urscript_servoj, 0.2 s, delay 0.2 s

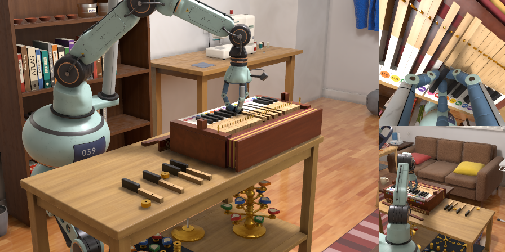R joints -34 33 73 -7 66 126, 477 315 130, -2 -2 -100, 0 -100 2, 14, tips 0 -13 147, 13 10 147, -13 10 146. Torso joints 162. Base. Camera 1543 -1056 602, -66 69 -30, 73 69 -1
servoj([-0.5851, 0.5825, 1.2718, -0.1278, 1.1544, 2.1999])
rq_move(230)
set_thumb([0.000, -0.013, 0.147])
set_index([0.013, 0.010, 0.147])
set_middle([-0.013, 0.010, 0.146])
set_torso([0.162])
set_base([0.000, 0.000, 0.0000])

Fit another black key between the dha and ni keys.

servoj([-0.5851, 0.5829, 1.2710, -0.1275, 1.1551, 2.1995])
rq_move(224)
set_thumb([0.000, -0.016, 0.147])
set_index([0.015, 0.011, 0.147])
set_middle([-0.015, 0.011, 0.147])
